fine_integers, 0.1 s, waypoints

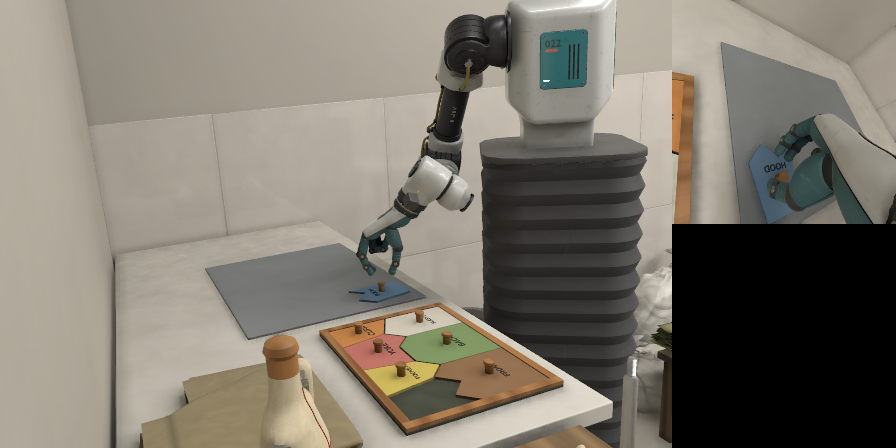R 147 -375 76, 0 -1 -100, -8 -100 1, 29, tips 16 25 124, 24 69 125, 6 69 125, -10 40 66, -21 39 59. Base. Camera 1309 -181 483, -94 -23 -25, -22 97 -8
14728,-37524,7581,31325,-1192,-37,2933,1556,2460,12418,2361,6882,12518,619,6904,12543,-1017,4043,6579,-2146,3941,5912,0,0,0

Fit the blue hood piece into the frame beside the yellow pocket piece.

12223,-38107,6960,31133,-3784,-30,2936,1540,2465,12421,2358,6941,12515,622,6934,12547,-1023,4064,6570,-2119,3930,5913,23,22,5
